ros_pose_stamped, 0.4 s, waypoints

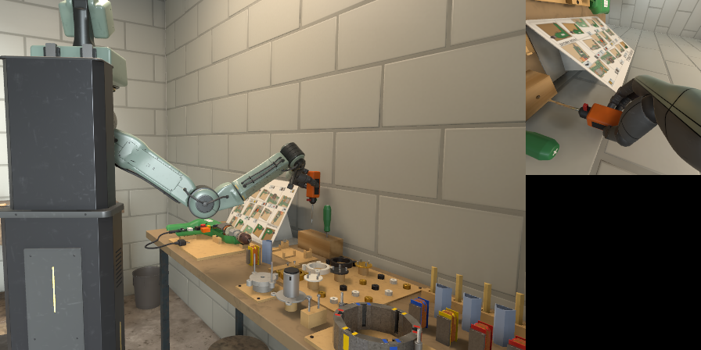R 419 -720 265, 44 -77 -47, 87 49 0, 35, tips 18 28 148, 31 82 150, 9 83 150, -13 52 67. Base. Camera -1029 -437 431, 99 -6 -9, -6 -100 1
pose: {position: {x: 0.4187, y: -0.7202, z: 0.2652}, orientation: {x: 0.433, y: 0.741, z: -0.257, w: 0.444}}
gripper: {position: 0.0354}
thumb: {thumb_x: 0.0177, thumb_y: 0.0283, thumb_z: 0.1481}
index: {index_x: 0.0310, index_y: 0.0823, index_z: 0.1496}
middle: {middle_x: 0.0093, middle_y: 0.0833, middle_z: 0.1501}
ring: {ring_x: -0.0134, ring_y: 0.0522, ring_z: 0.0669}
base: {forward: 0.0000, left: 0.0000, turn_left: 0.000}

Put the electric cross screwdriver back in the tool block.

pose: {position: {x: 0.4181, y: -0.7250, z: 0.2422}, orientation: {x: 0.433, y: 0.740, z: -0.261, w: 0.444}}
gripper: {position: 0.0206}
thumb: {thumb_x: 0.0204, thumb_y: 0.0661, thumb_z: 0.1353}
index: {index_x: 0.0288, index_y: 0.0654, index_z: 0.1445}
middle: {middle_x: 0.0075, middle_y: 0.0653, middle_z: 0.1436}
